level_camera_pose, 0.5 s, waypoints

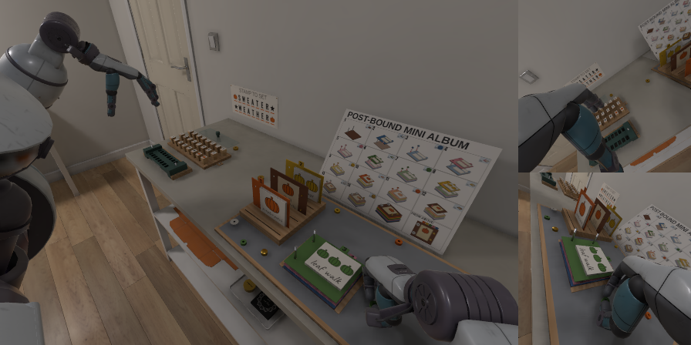R 228 540 296, 1 100 3, 5 -3 100, 2, tips 24 40 134, 27 71 136, 9 54 85. L -423 270 823, 0 100 0, -76 0 -65, 119, tips 21 14 152, 30 -130 154, 6 -130 154. Base. Camera 1353, -2 55 83, 100 3 0
R557635324501600503505497600002t500500500i500500500m500500500 L394567456500600500424500435119t500500500i500500500m500500500 B500500500

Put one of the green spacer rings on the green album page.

R547619341500600503483497599000t501511495i502489494m500500494
